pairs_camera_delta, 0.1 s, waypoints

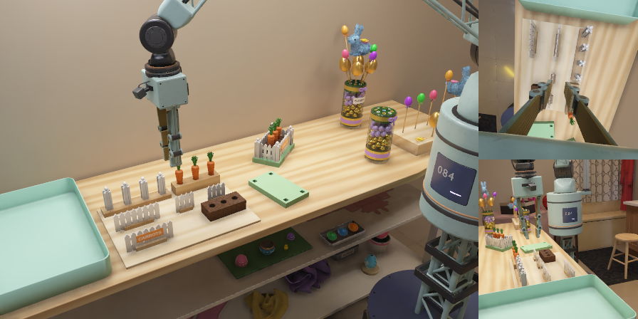R -190 -13 1265, 3 88 47, -50 -40 77, 35. Base. Camera 1543, 0 -88 -48

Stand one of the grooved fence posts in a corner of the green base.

position x=-33 y=-2 z=+40 rotation rx=+0.5 ry=-0.3 rz=+1.2 | base forward=+0 left=+0 turn_left=+0.0
